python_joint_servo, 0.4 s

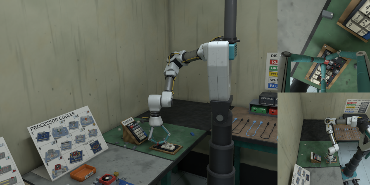R joints 78 33 -127 120 55 -60 -159, 389 -83 14, 0 0 -100, -19 -98 0, 10, tips 0 -4 166, 13 6 168, -14 7 168. Torso joints 504. Base. Camera -156 1266 724, 42 -88 -24, -91 -42 -6
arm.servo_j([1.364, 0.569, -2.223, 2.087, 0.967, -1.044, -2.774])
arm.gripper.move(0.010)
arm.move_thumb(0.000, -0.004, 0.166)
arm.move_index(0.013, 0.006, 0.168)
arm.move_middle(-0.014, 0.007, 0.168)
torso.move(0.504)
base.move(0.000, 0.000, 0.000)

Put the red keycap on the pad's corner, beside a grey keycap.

arm.servo_j([1.342, 0.573, -2.210, 2.074, 0.961, -1.047, -2.709])
arm.gripper.move(0.000)
arm.move_index(0.009, 0.006, 0.166)
arm.move_middle(-0.010, 0.006, 0.166)
